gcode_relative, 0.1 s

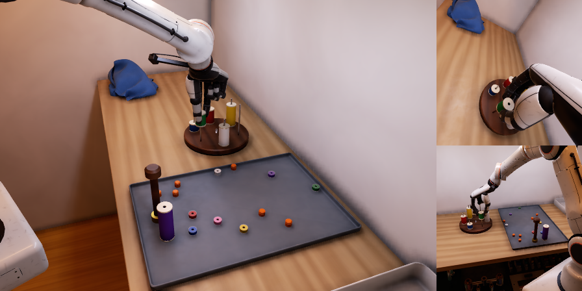R 728 56 122, 0 0 -100, 80 60 0, 25, tips 21 43 177, 34 89 178, 9 89 178, -14 61 79, -31 60 72. Base. Camera 112 -676 603, 58 62 -53, 73 -68 1

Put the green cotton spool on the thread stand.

G91 G1 X-0.1 Y0.3 Z-4.1 A0.0 B0.0 C0.0 S10.4
